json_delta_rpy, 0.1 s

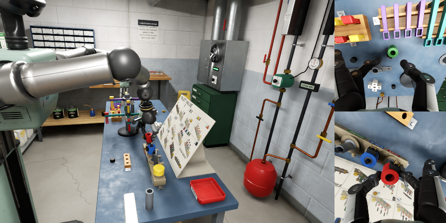R 543 20 106, 11 6 -99, -53 85 0, 31, tips 0 -26 144, 23 84 143, 0 23 146, -23 77 145. L 463 699 118, 0 -1 -100, 17 99 -1, 47, tips 0 33 145, 23 -102 129, 0 -32 147, -23 -102 129. Base. Camera 387 -840 564, 26 90 -35, 96 -26 5

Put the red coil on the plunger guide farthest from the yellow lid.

{"right": {"position": {"x": 1.5, "y": 0.1, "z": -2.0}, "rotation": {"roll": -2.0, "pitch": 2.9, "yaw": 0.0}, "grip": 0.13}}
